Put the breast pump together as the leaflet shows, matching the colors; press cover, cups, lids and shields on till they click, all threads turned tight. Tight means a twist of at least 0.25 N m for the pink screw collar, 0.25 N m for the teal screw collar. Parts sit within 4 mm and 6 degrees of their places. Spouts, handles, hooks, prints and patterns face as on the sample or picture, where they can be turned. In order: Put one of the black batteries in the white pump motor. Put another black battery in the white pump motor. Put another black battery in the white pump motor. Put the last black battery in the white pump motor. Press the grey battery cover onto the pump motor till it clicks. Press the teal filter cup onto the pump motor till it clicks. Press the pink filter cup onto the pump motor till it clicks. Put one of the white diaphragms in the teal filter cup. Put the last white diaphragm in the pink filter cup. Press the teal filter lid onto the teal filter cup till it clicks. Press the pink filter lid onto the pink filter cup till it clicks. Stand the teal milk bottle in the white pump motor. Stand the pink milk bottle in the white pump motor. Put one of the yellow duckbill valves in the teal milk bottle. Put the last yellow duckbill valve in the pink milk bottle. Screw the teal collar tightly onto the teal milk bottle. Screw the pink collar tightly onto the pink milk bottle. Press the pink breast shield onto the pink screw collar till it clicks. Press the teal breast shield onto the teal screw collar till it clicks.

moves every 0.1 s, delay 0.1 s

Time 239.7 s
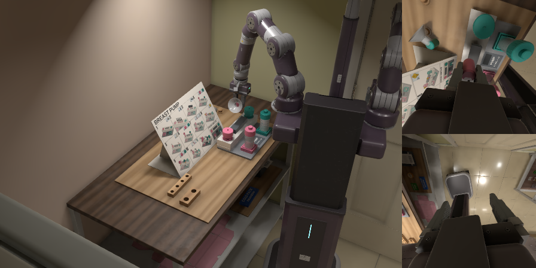C536 R701784685500600500595500469094e690663657 L548810732500600500590500456030e562687708

L505494482500482499500
L505494482500482499500
L505494482499482500500
L504493483499482500500
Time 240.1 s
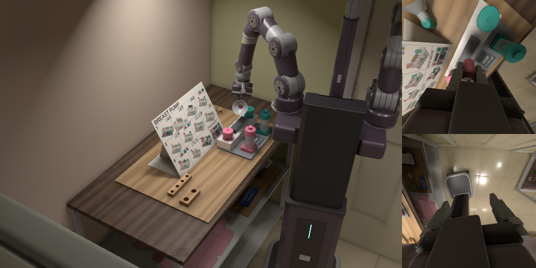C536 R701784685500600500595500469094e690663657 L550808724500600500598500482030e563684704

L504493483500482500500
L505494482500481500500
L505494482500482500500
L505494482500482500500
